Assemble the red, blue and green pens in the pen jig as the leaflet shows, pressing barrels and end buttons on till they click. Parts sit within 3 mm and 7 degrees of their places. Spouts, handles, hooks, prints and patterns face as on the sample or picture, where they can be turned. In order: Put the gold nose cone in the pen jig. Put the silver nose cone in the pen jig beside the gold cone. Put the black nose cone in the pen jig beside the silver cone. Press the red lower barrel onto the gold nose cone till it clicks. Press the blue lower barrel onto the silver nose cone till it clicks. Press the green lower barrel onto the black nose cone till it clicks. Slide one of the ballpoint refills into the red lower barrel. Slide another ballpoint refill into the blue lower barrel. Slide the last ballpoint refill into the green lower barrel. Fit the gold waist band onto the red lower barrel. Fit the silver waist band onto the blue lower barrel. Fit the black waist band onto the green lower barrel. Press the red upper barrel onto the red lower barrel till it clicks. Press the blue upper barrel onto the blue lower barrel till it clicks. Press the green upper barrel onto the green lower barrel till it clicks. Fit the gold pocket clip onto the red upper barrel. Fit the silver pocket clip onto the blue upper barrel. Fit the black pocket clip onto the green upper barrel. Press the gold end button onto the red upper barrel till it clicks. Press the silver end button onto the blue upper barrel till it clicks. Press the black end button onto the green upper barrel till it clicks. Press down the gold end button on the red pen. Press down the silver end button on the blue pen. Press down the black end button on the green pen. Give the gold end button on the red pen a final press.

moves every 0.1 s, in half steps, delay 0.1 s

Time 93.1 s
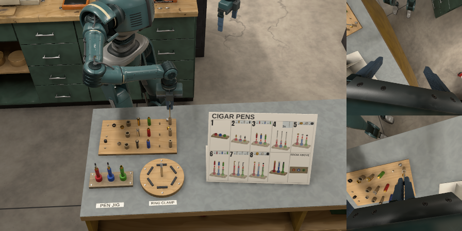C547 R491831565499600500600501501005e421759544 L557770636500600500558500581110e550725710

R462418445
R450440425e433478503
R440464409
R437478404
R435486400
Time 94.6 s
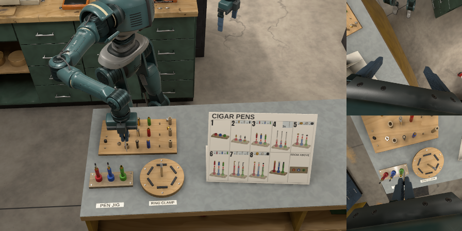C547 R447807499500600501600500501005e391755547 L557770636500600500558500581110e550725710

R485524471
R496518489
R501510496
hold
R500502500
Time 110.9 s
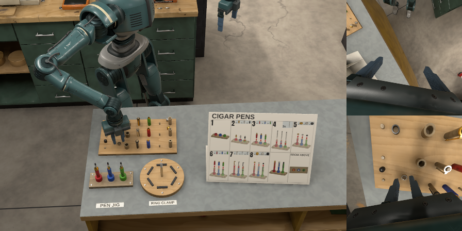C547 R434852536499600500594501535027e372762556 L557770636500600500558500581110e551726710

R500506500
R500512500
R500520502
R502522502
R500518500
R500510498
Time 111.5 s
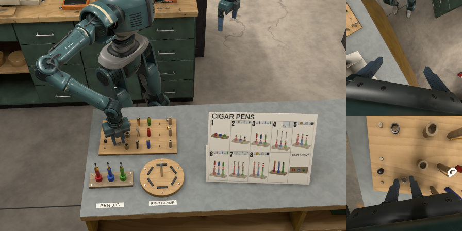C547 R434856536499600500594501535027e374762555 L557770636500600500558500581110e551726710

R500504500
hold
R500500502500500500485
hold
hold
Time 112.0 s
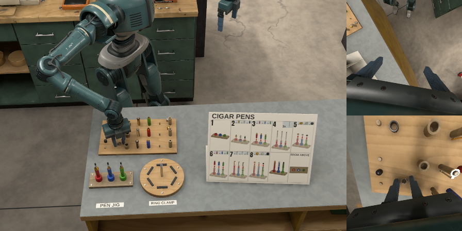C547 R434857536499600500594501535024e374763555 L557770636500600500558500581110e551726710

hold
hold
R500500500500500500495
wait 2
R500492500
R500480498
R499462494
R498444486500502500500
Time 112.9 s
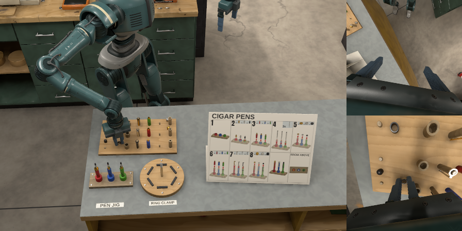C547 R434855536499600500594501535016e373762556 L557770636500600500558500581110e551726710

R497426469500506500500
R496418453502510500500
R495424434502514500500
R493434420500518500500
R493444410500520500500
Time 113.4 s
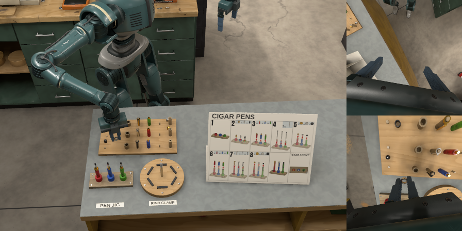C547 R433837527499600501596501528016e370760558 L557770636500600500558500581110e551726710

R492450403500522500500
R492458401498522500500
R492464403498520500500e543494475
R492478414498518502500e547490475 Le500496500
R492494428498516502500
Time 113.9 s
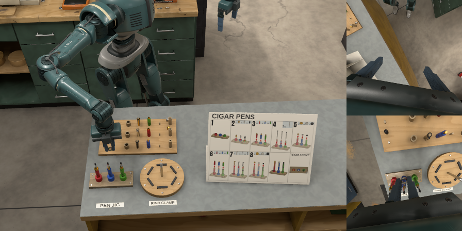C547 R431825502500600501600500510016e378760553 L557770636500600500558500581110e551726710

R496508451498512500500
R496516473
R498514489
R498508498
hold
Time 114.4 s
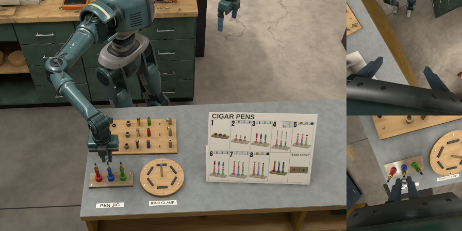C547 R429826491500600501600500501016e385760550 L557770636500600500558500581110e551725710

hold
R500500500
hold
R500502500
R500512500
R500526498500500502500
R500536498
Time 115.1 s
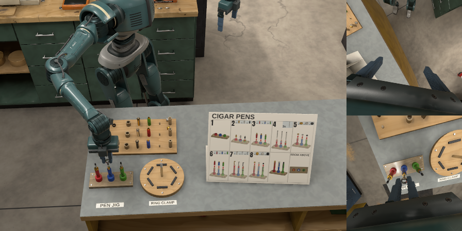C547 R429828491500600501600500501016e385760549 L557770636500600500558500581110e551725710

R500540500
R500534500
R500524500
R500518500
R500516500
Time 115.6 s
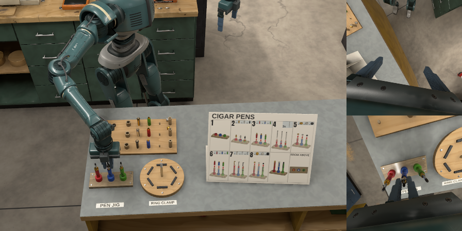C547 R429836491499600500600501501016e388762549 L557770636500600500558500581110e551725710

R500514500
R500510500
hold
R500502500
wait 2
R500500500500500500511
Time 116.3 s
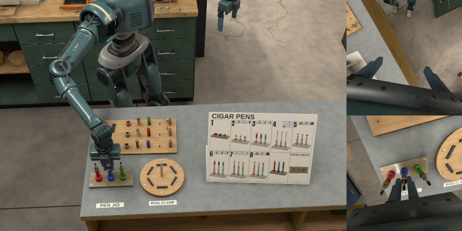C547 R429839491499600500600501501016e388762549 L557770636500600500558500581110e551725710

hold
hold
hold
R500496500
R500488500
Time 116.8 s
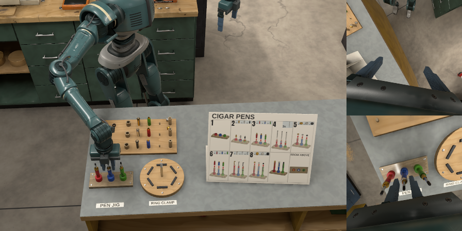C547 R429839491499600500600501501027e388762549 L557770636500600500558500581110e551725710

R500470500
R500446500
R499428506
R499418518500496500500
R497430540500488500500
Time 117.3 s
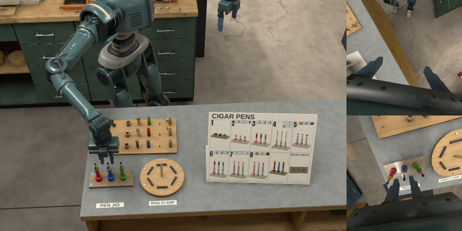C547 R429827492499600500600501502027e385760549 L557770636500600500558500581110e551725710

R495458568500482500500
R493492590502476500500
R496518601502472500500
R495538605502472500500
R495546605502472500500e453508537
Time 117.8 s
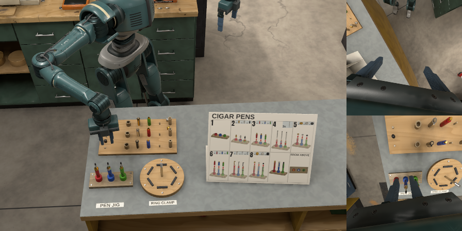C547 R428821512499600500598501521027e372759557 L557770636500600500558500581110e551725710

R495548603502472500500e458510534
R495548605502472498500e462508532 Le500504500
R495548603502472498500e468502531
R495548603500472500500e473500526
R496550601500472500500
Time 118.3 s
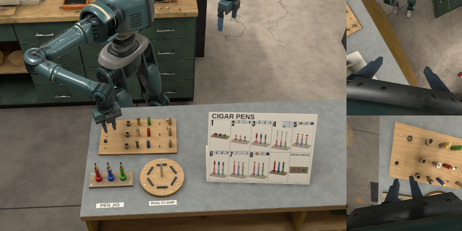C547 R427834539499600500589501545027e361761565 L557770636500600500558500581110e551726710

R494552598502472500500
R494554588502476500500
R496556570502482500500
R498550550502486498500
R499538528500492498500
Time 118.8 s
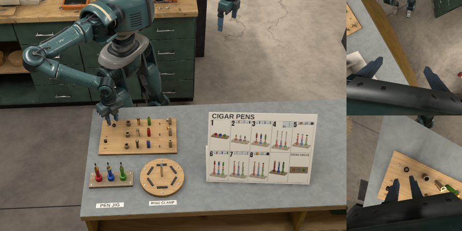C547 R426846559499600500579501562027e359760567 L557770636500600500558500581110e551726710

R500524512500496500500
R499512504
R500506500
hold
hold
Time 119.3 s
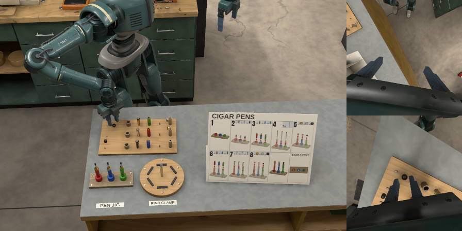C547 R426852563499600500576501565027e361760565 L557770636500600500558500581110e551726710

hold
R500506500
R500512500
R500520502
R500522502
R500516502
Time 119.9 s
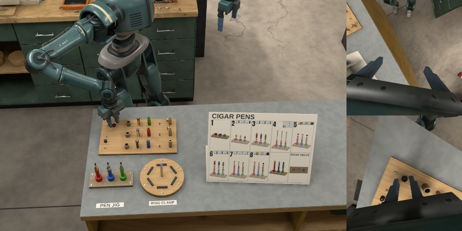C547 R425855564499600500576501565027e363760564 L557770636500600500558500581110e551726710

R500510500
hold
hold
hold
R500500500500500500485
hold
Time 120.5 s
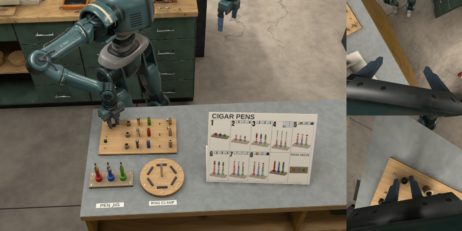C547 R426857564499600500576501565027e364761562 L557770636500600500558500581110e551726710

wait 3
R500500500500500500495
hold
hold
R500490498
R501478494500502500500
R506462477500508500500
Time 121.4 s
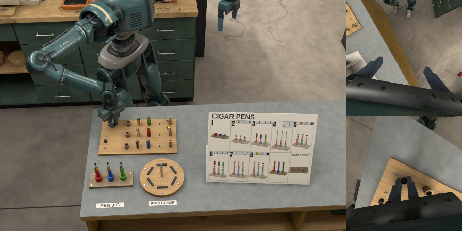C547 R426856563499600500576501565016e364761563 L557770636500600500558500581110e551726710

R509450455500512500500
R516442430500518500500e492506511
R521442410500524500500
R525446399500528500500
R524452394500530500500
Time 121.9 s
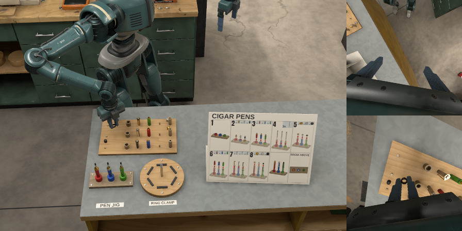C547 R429844550500600500584500554016e361761565 L557770636500600500558500581110e551726710

R524456392498530500500
R524456392498530500500
R526456393500528502500
R526456393500528502500
R526458391498530500500
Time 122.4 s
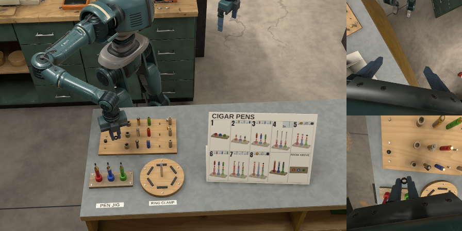C547 R435832522499600501595500530016e372761557 L557770636500600500558500581110e551726710

R524462392498530500500
R521474400498528500500e570486467 Le500498500
R518488414498524502500
R512504437498516502500
R506516464498510500500
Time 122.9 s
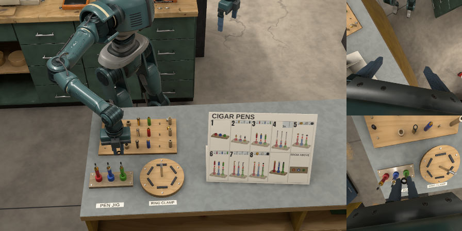C547 R441824496500600501600500506016e389758548 L557770636500600500558500581110e551726710

R501516484
R501510494
R500506500
hold
hold
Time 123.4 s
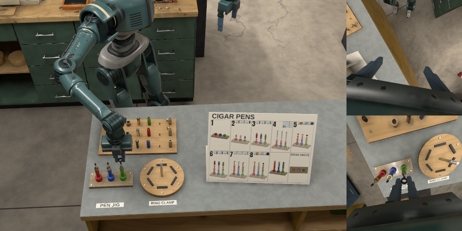C547 R442827492500600501600500501016e394759547 L557770636500600500558500581110e551726710

hold
R500512500
R500526498500500502500
R500536498
R500538498
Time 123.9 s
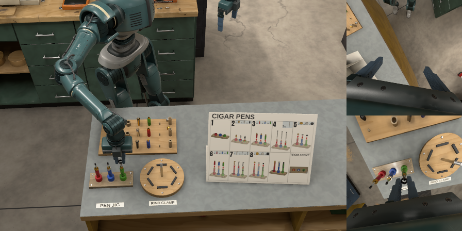C547 R442830491499600500600501501016e395759546 L557770636500600500558500581110e551726710

R500532500
R500524500
R500518500
R500516500
R500514500
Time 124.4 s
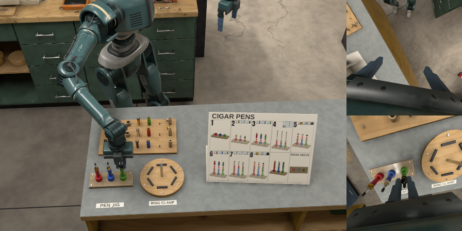C547 R442837491499600500600501501016e396761546 L557770636500600500558500581110e551726710

R500510500
hold
R500502500
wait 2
R498500500502500500511
hold
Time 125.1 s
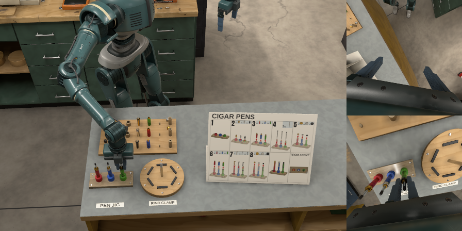C547 R442839491499600500600501501016e397762546 L557770636500600500558500581110e551726710

R500500500
hold
hold
R500492500
R500480500
R500458500
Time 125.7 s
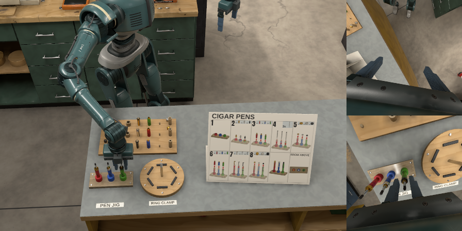C547 R442839491499600501600501501027e397762546 L557770636500600500558500581110e551726710

R502438502498500500493
R504420511
R508418524500500500500
R520436548
R531466572
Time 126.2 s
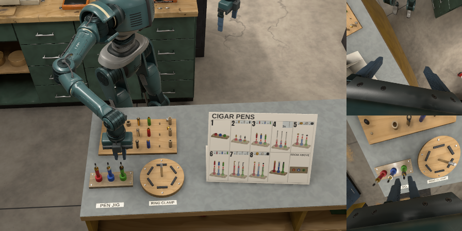C547 R443822494499600500600501501020e392758547 L557770636500600500558500581110e551726710

R538498589
R541520596
R541534598
R541536596e500498500 Le500500502
R541540596
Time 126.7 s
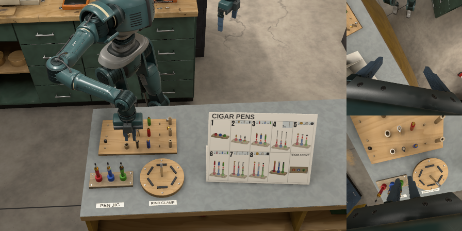C547 R452821515499600500600501501020e387758549 L557770636500600500558500581110e551726710

R541538594
R539544594
R538548589
R532550576
R525548557
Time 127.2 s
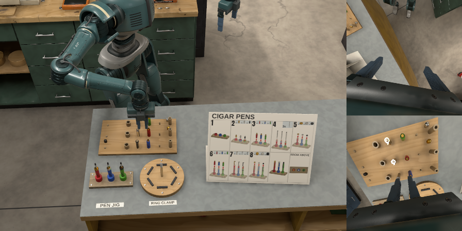C547 R463832540499600500600501501020e392759547 L557770636500600500558500581110e551726710

R515540535
R507530517
R503518507
hold
R500504500
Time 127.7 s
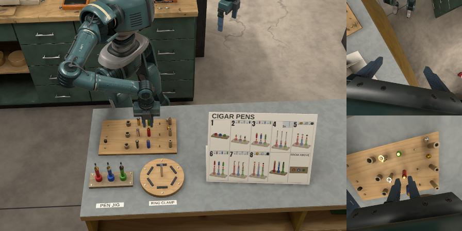C547 R467842549499600500600501501020e397762546 L557770636500600500558500581110e551726710

hold
hold
hold
R500506500
R500512500
R500520500
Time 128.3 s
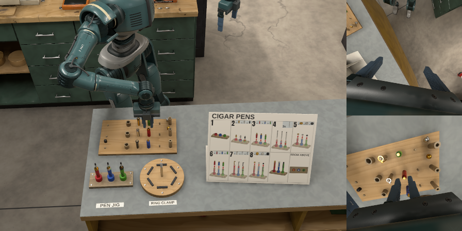C547 R467843549499600500600501501020e397762546 L557770636500600500558500581110e551726710

R500522498
R500518500
R500510500
hold
hold
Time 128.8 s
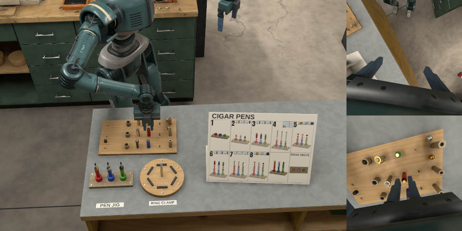C547 R467847549499600500600501501020e399763546 L557770636500600500558500581110e551726710

R500500500500500500480
hold
hold
hold
hold
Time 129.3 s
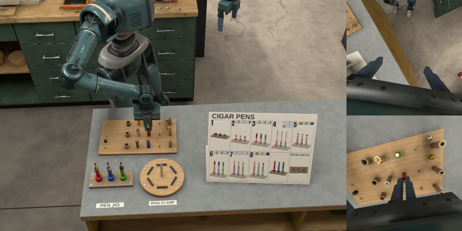C547 R467847549499600500600501501008e399763546 L557770636500600500558500581110e551726710

hold
R500492500e498492500
R498480498e492488501
R493460493e481486503
R485446483e473484506
R468436462500500500500
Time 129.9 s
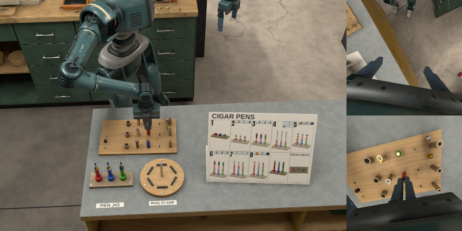C547 R466843548499600500600501501007e397761546 L557770636500600500558500581110e551726710

R453438444
R440446431
R436454422
R432460420
R432464420500498500500
